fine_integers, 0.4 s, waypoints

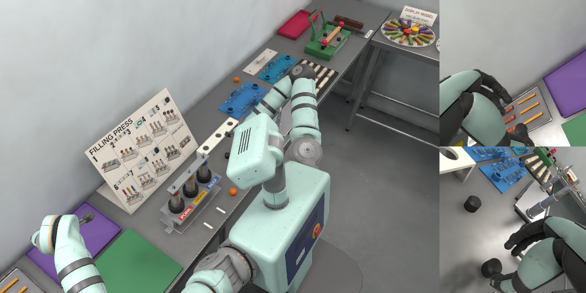R 357 -376 47, 1 0 -100, 1 -100 0, 36, tips 13 15 105, 20 63 105, 6 64 105. L 452 439 335, 0 0 -100, -97 -26 0, 21, tips 14 -16 90, 14 -62 92, 5 -37 63. Base. Camera -123 524 1181, 39 -54 -75, -81 -59 0
35650,-37563,4674,31366,82,83,3581,1251,1484,10462,2043,6297,10523,552,6353,10517,45171,43885,33452,-24926,19098,-27,2084,1386,-1611,9025,1376,-6229,9176,485,-3679,6258,0,0,0

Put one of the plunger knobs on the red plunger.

35671,-37542,1996,31352,120,131,2008,1252,2294,10453,2041,5438,10522,551,5466,10518,45217,43884,33430,-24925,19097,-36,2059,1383,-1633,9110,1379,-6234,9172,486,-3680,6269,16,11,-1
